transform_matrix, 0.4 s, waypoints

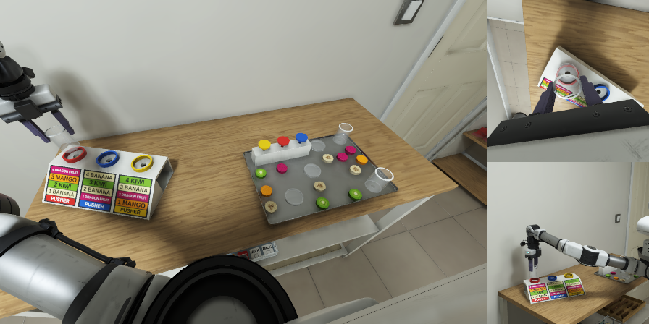R 775 367 158, 1 0 -100, 36 -93 0, 46. Base. Head -15 49. Camera 245 -20 505, 63 -17 -75, -26 -97 0
matrix: 0.932 0.361 0.008 0.775 0.361 -0.933 0.003 0.367 0.008 0.000 -1.000 0.158; gripper: 0.046
base: 0.000 0.000 0.000
head: -0.265 0.853

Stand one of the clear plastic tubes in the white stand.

matrix: 0.933 0.361 0.008 0.763 0.361 -0.933 0.003 0.366 0.008 0.000 -1.000 0.148; gripper: 0.043
